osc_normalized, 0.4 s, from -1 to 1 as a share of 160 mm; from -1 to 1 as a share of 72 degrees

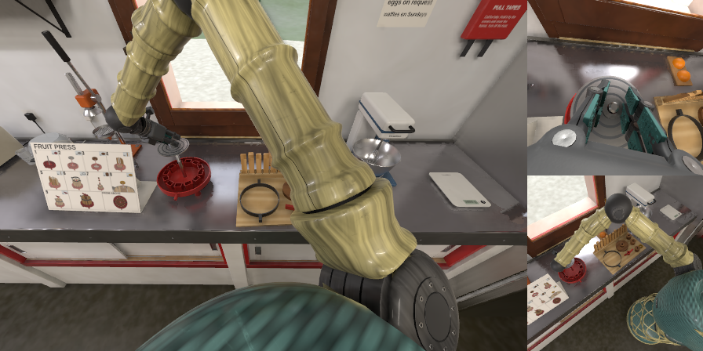R 897 -209 265, 34 -55 -76, -85 -53 0, 29. Base. Head -40 45. Camera 113 -53 753, 54 -45 -71, -64 -77 0

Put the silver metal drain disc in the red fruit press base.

[0.003, -0.001, -0.445, 0.000, 0.000, 0.005, 0.99, 0.000, 0.000, 0.000, 0.000, 0.000]
